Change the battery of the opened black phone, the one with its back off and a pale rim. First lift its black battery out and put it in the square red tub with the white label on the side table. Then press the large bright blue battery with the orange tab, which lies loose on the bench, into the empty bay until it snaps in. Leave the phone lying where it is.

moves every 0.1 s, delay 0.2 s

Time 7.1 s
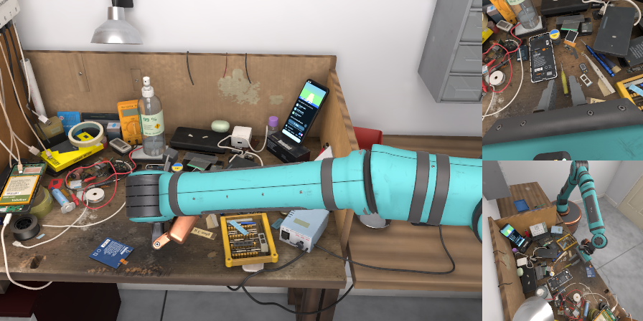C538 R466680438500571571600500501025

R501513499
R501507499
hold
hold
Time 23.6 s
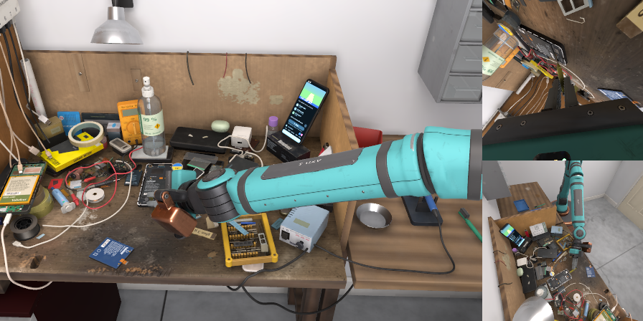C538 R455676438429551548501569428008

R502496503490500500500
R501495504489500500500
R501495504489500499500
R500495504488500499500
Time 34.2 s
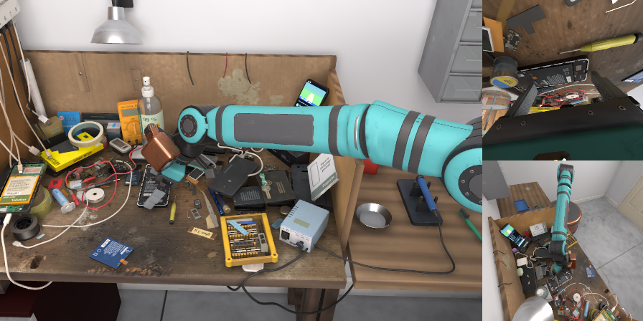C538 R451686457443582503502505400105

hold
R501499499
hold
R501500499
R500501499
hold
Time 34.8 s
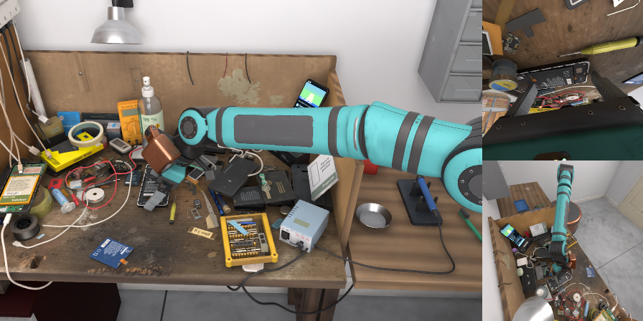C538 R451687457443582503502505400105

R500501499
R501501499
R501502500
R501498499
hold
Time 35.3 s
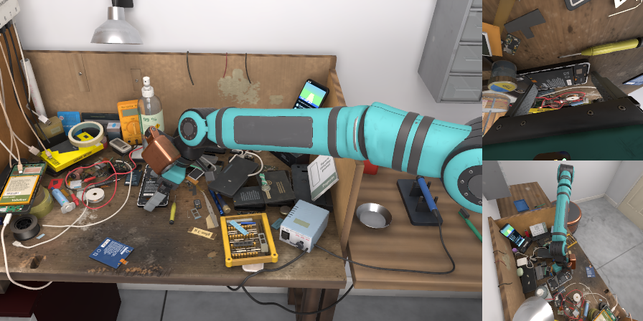C538 R451687457443582503502505400105

hold
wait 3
R501499500500500500495
R501500499500500500491
hold
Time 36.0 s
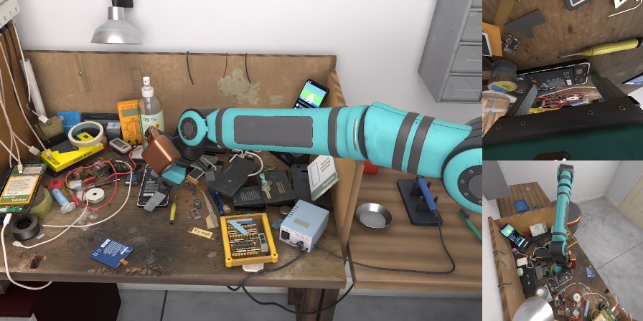C538 R451687457443582503502505400100

R501500498500500500495
R500500497
R500500496500500500492
R500500496
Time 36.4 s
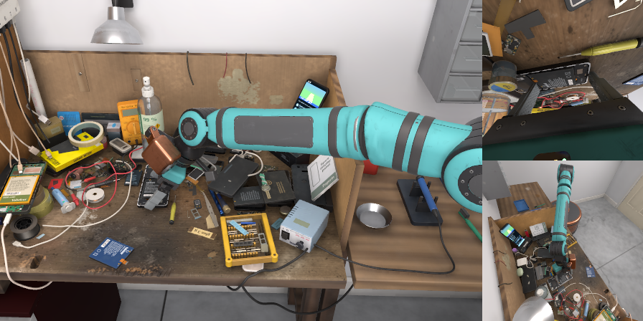C538 R451687457443582503502505400097

R501499496
R501498497
hold
hold
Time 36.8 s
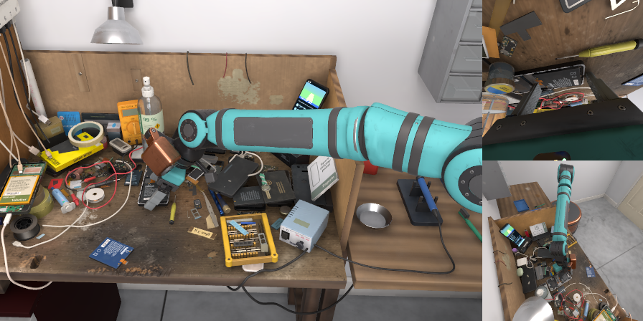C538 R451688456443582503502505400089

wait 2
R501498499498500500500
R501498498497500500493
R501498497
R501498494498500500494
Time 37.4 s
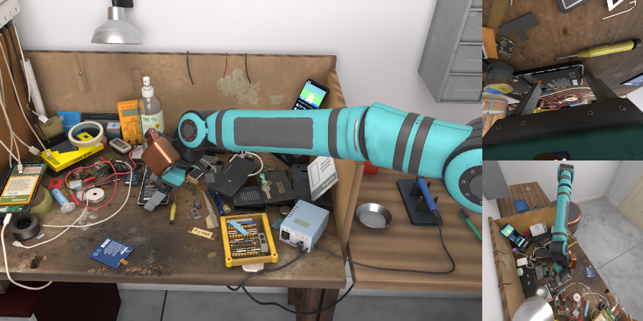C538 R451688455443582502502504400082

R501497493
R501497494
hold
hold
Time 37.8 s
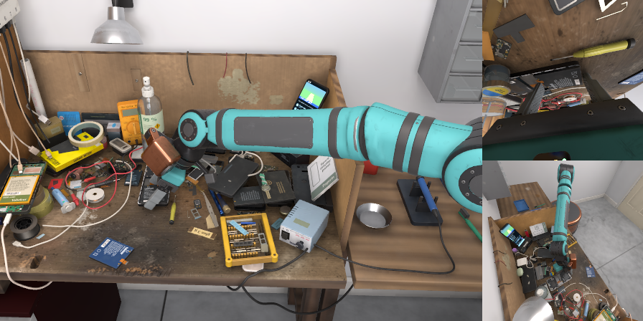C538 R451688454443582501502502400076

R501499498500499500494
hold
hold
hold
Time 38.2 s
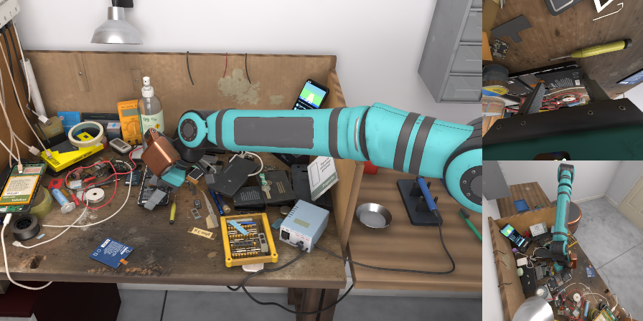C538 R451688453443582500502502400073

R500499499500500500497
R500498499500500500490
hold
R501498499500500500490
hold
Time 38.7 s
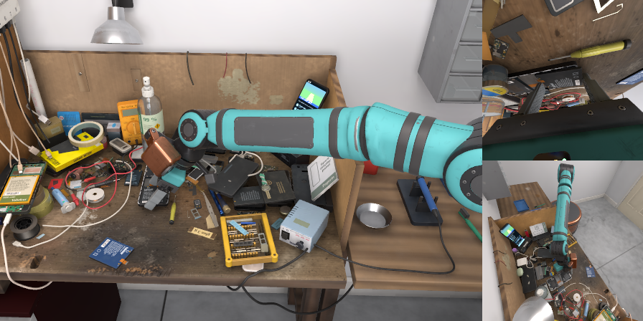C538 R451688453443582500503502400072

R501497499
R501496499
R501491499
R501484498
R501476498
R501470498
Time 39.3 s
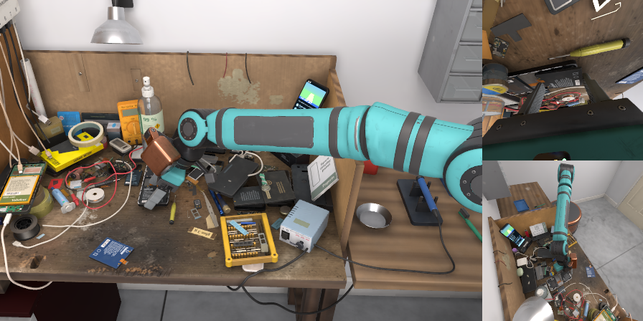C538 R451687453443582500503502400072

R501469498
R501473499
R500481499
R500489499
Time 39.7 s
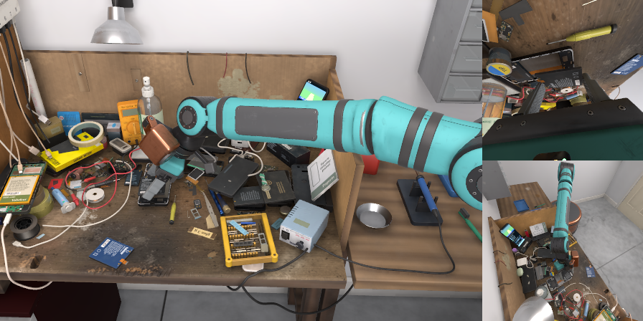C538 R451677453443582500502502400072

hold
R501497499
hold
hold
hold
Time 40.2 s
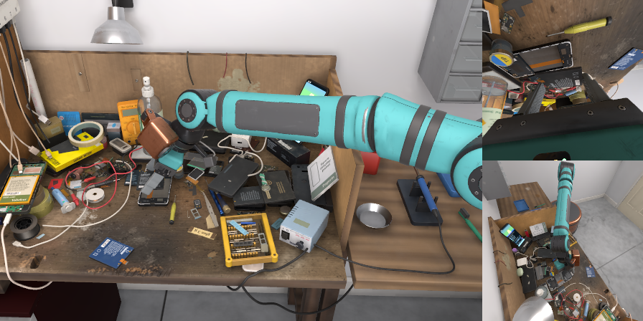C538 R451675453443582500503502400072

R504491499500501500500
R509484499500502499500
R519470500500503498500
R530460502500505497500
R541454504499506497500
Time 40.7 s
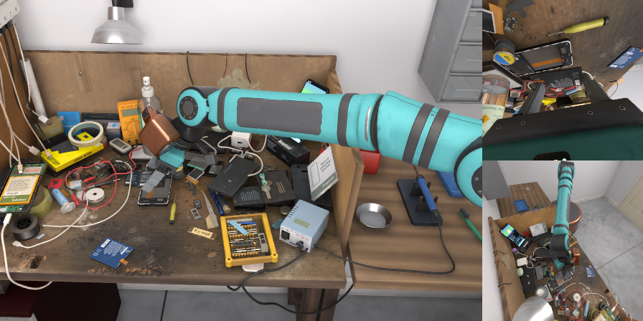C538 R453672453443583501501502400072

R550452505499506496500
R556454507499507496500
R559454508499507496500
R560455508499507496500
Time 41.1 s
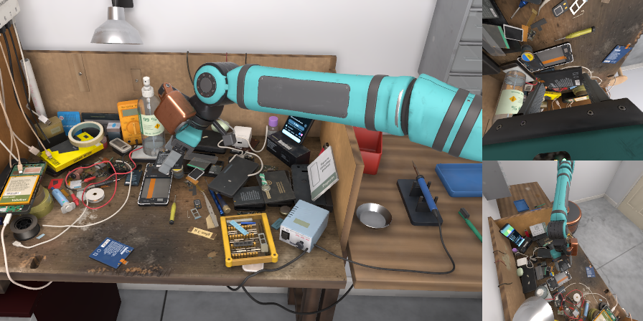C538 R467657455447585504494501400072

R560455508499507495500
R560456508499507495500
R560456507499507495500
R561456507499507495500
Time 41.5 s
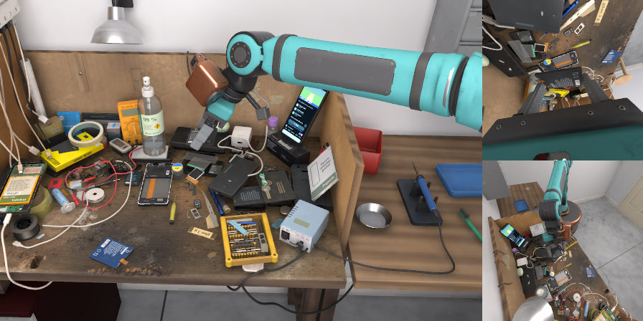C538 R486644458451587507487500401072

R561455507499507496500
R561455508499507495500
R561456508499507496500
R562460506499507495500
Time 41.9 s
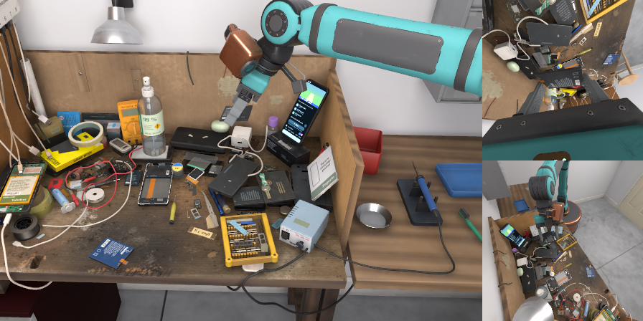C538 R505630461456589509479499402072

R564466505499507495500
R567477502499506495500
R571486500499507496500
R573493498499507496500
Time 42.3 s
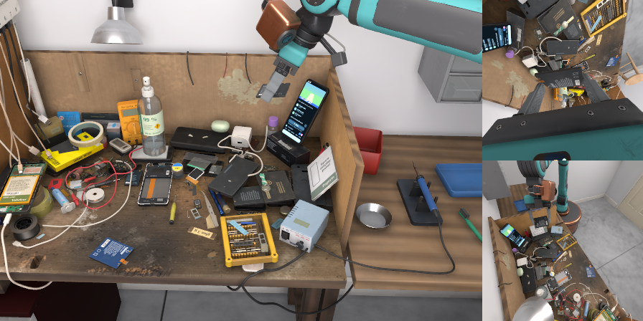C538 R525619463461591511472499404072

R575497496498507495500
R575499496498507495500
R575500496499507495500
R575500496499507495500
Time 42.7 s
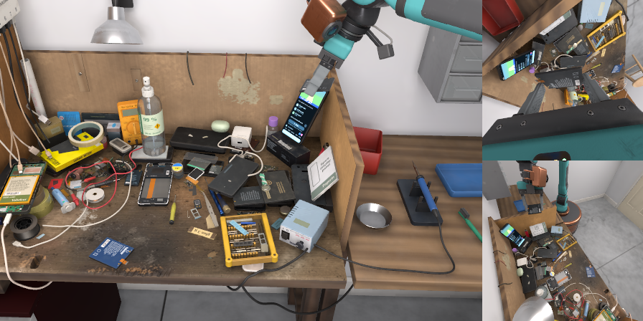C538 R548618463466593512465499406072

R574501497499507495500
R566507500499506496500
R555515505499505497500
R538528511
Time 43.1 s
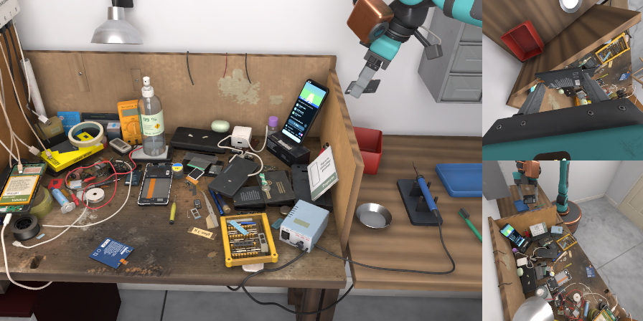C538 R572619462471595513458500409072

R523539517500502498500
R511548521
R505552524
R503555525
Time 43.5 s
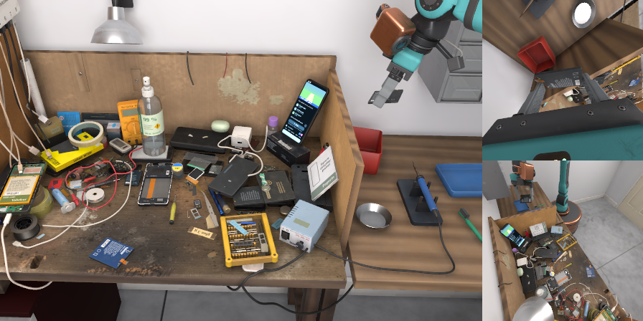C538 R581628466473595514455500411072

R502554525
R503552524
R502549522
R502539518
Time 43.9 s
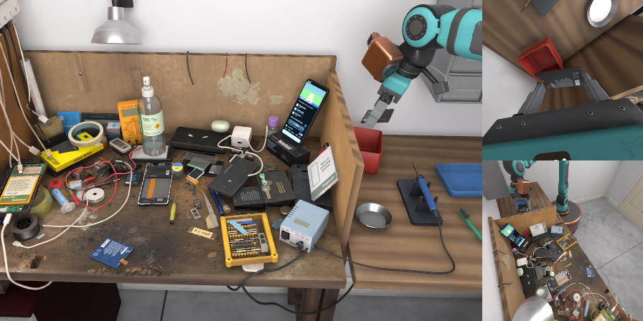C538 R582648475474596514455500411072

R501528513
R501515507
hold
R501501500
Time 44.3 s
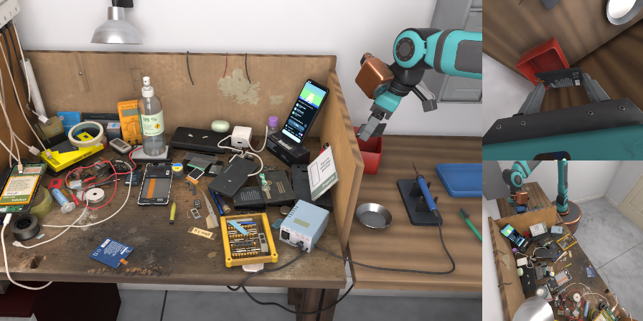C538 R582659480474595514455501411072

hold
hold
R501500502500501500500
R501501506
R502504514499503500500
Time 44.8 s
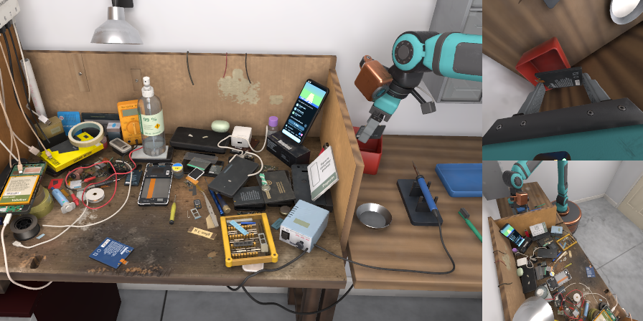C538 R582659481474595514455501411072

R502506520499504500500
R502509524499505500500
R502513524500505500500
R501518519500505500500
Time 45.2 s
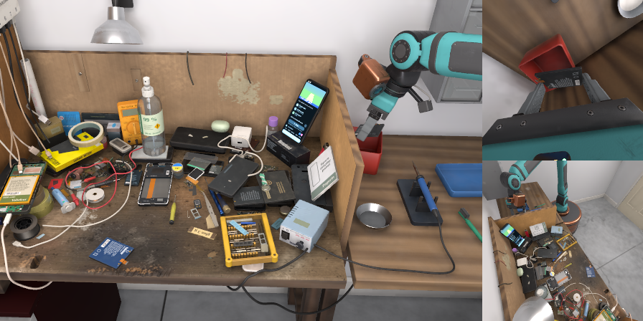C538 R582661485474596514452500412072

R501522513
R501527507
R501529503
R501529500
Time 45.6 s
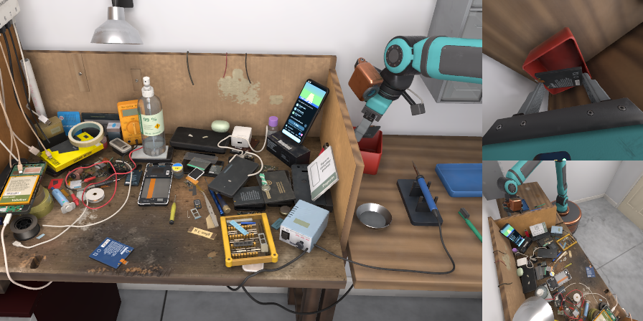C538 R582669492475596515448499415072

R501529499
R501527499
R501524499
R501519499
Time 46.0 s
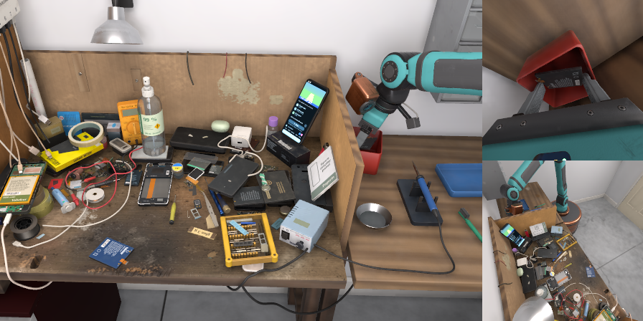C538 R582678492475596515448500415072

R501518500
R501512499
hold
hold
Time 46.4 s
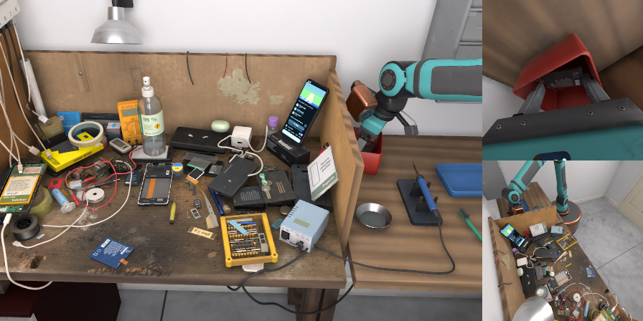C538 R582682492475596514447499415072

hold
hold
hold
R500501498501500500510
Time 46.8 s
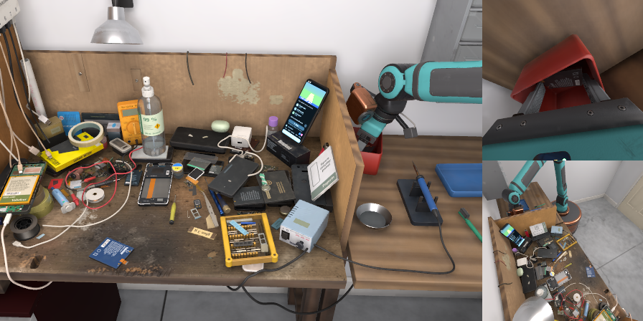C538 R582683492475596514448499415072

R500500498501500500503
R500499498
R501498499501500500490
R501497499
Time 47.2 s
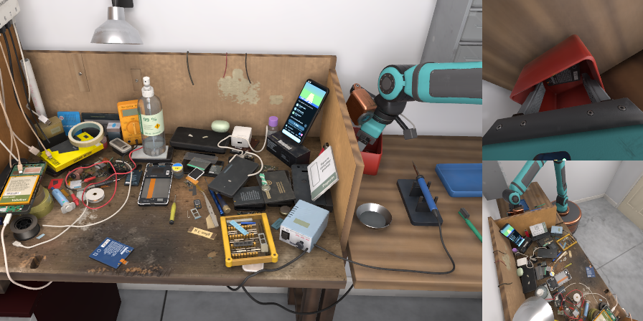C538 R582684492475596515448499415073

R501494499
R501487499
R501479499
R501468499
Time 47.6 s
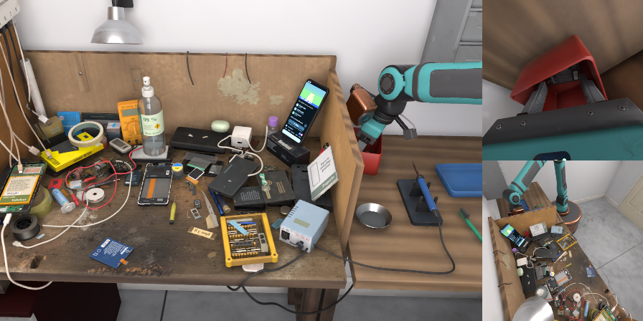C538 R582683492475596515448500415063

R501460499500500500497
R500459499
R500465499
R500476499
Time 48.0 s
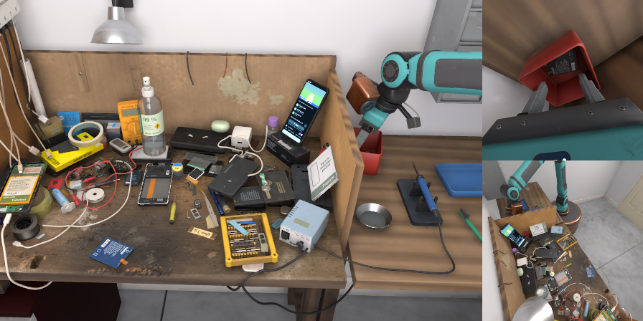C538 R582672492475596515448500415060

R501487499
hold
hold
hold
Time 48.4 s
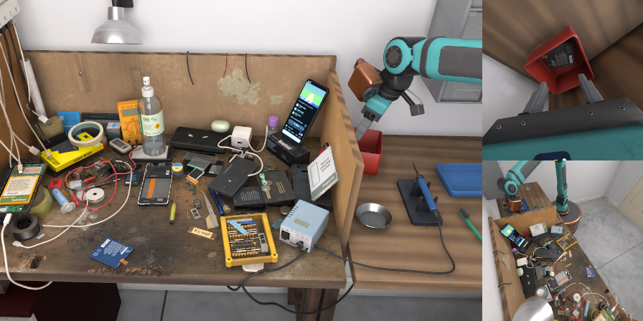C538 R582667492475596515448500415060

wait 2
R501495494
R500491488
R500481477
R500472468
R500461462
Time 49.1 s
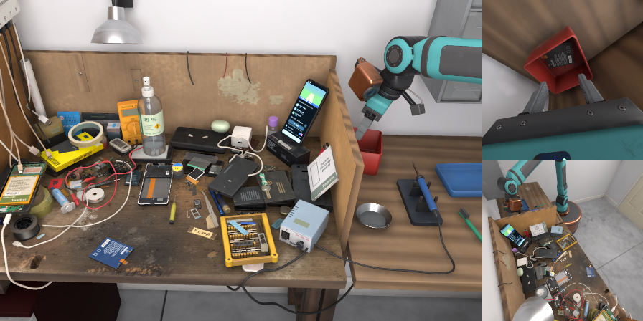C538 R582665490475596515448500415060

R499452460500500500503
R499444463
R500439465
R500435467
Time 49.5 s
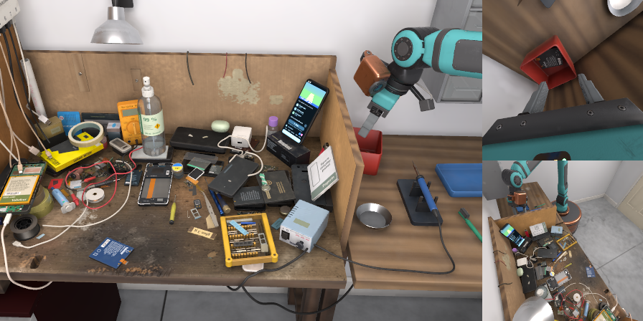C538 R582653479475596515448500415063

R499435467
R495439467500500501500
R488446466501500502504
R476460464502501504500
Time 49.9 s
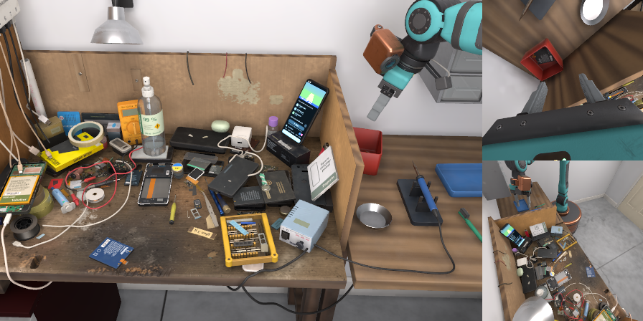C538 R581633468475596515447500415063

R463473462503502505505
R452485460504503507500
R445493459505503508507
R442496459506503509500
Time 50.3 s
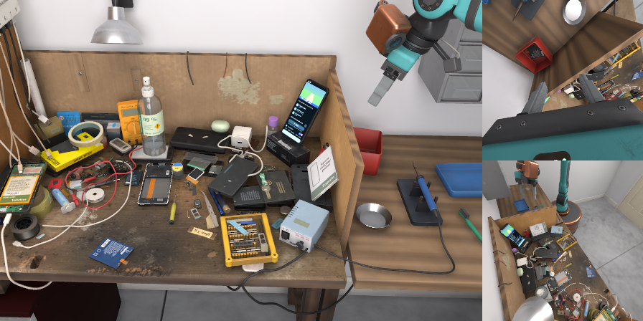C538 R575622459472595518447500415063

R441497459506503509500
R440497459506503509500
R439498460505503509500
R439501462504502507500
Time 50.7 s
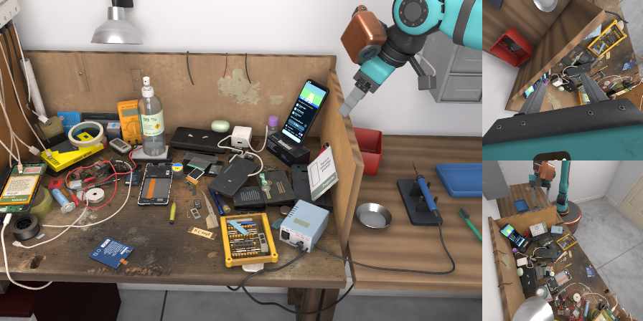C538 R555620444465590525443501418070

R438506467503501505504
R437512473502499503500
R435517479500497501503
R435521483499496499500
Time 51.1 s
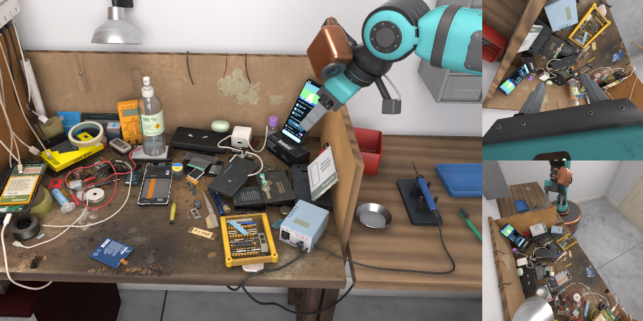C538 R535621433460586530441500419074

R434523485498496498500
R434524486498496498500
R435524486498496498503
R435524486498496497500
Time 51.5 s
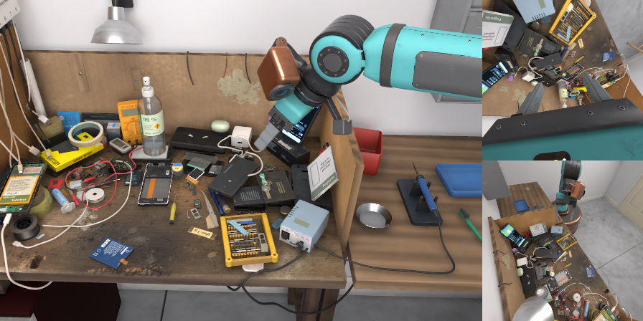C538 R514628427460587528444500417076

R435524486497496497500
R436526485497496495500
R438528485496496494503
R439531484495497492500
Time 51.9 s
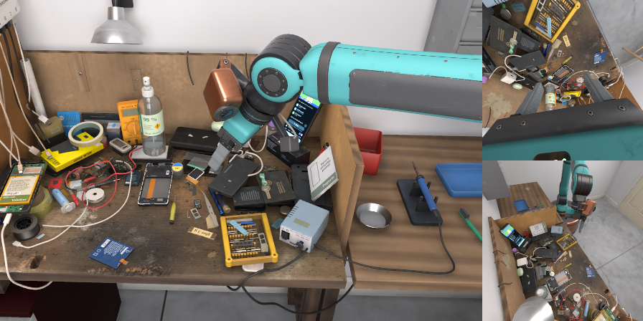C538 R493636423462589524448500415079

R440533485494497490500
R441534484493497489500
R442535484493497488503
R443534484493497488500
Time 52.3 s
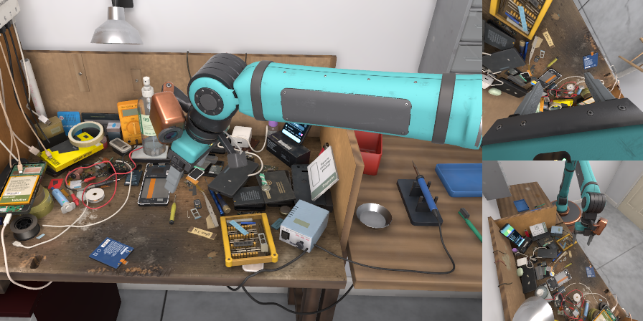C538 R473646418470594517451500413082

R443535484494497488500
R443535485494497488500
R445535486493498488503
R452535488493498489500
